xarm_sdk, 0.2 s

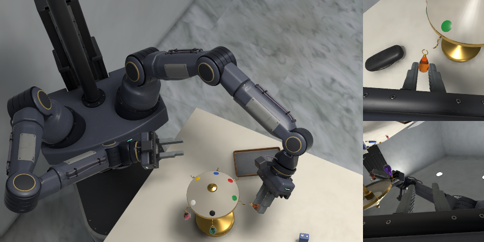R 366 200 149, 36 93 10, -92 33 22, 30. L 648 336 146, 25 -60 -76, -95 -2 -30, 18. Camera 1185 19 1424, -58 14 -81, 36 93 -10
right.set_servo_cartesian([366.3, 199.8, 149.3, 66.4, 76.0, 135.9])
right.set_gripper_position(236)
left.set_servo_cartesian([648.3, 336.0, 146.3, -158.3, -35.3, -102.0])
left.set_gripper_position(142)

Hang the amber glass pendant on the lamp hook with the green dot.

right.set_servo_cartesian([366.5, 199.7, 149.2, 66.8, 76.0, 136.4])
left.set_servo_cartesian([645.1, 332.8, 144.1, -158.4, -35.3, -102.0])
left.set_gripper_position(82)
